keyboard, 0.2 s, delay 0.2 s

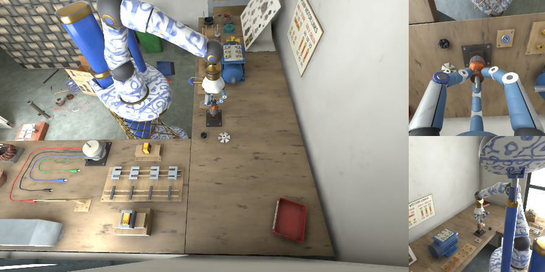R 5 676 586, -1 100 0, 58 0 82, 19, tips 0 -17 146, 15 9 146, -16 9 146. Base. Camera 812, -5 86 51, 100 5 0

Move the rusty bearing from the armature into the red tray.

> r8 x15
